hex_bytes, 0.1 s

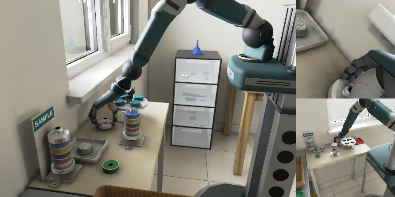R -169 436 856, 0 100 -6, -99 0 -11, 49, tips 15 12 124, 22 73 125, 4 78 125. Base. Camera 1281, 0 36 93, 100 -1 0

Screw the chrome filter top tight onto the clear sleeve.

8A579B7437FC7FC7BDA59800800800800800800800800800800800800
